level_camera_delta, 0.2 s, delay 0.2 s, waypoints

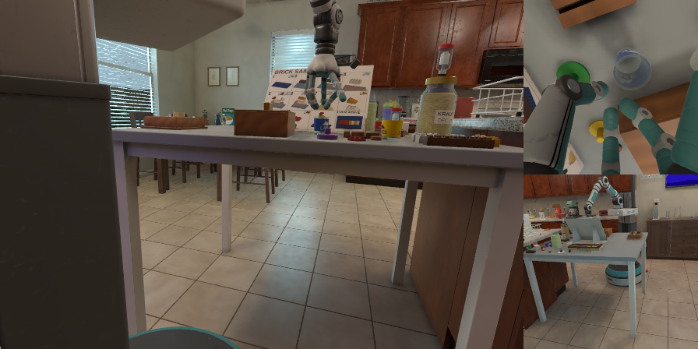R 188 -50 886, -1 100 0, -100 -1 -1, 20, tips 0 -18 147, 112 -37 130, 11 14 147, -10 15 147, -112 -36 130. Base. Camera 888, 1 21 98, 100 -3 0

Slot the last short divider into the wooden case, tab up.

R603506460499529499499t500501500i500500500m500500500r500500499l498499498 B500500500
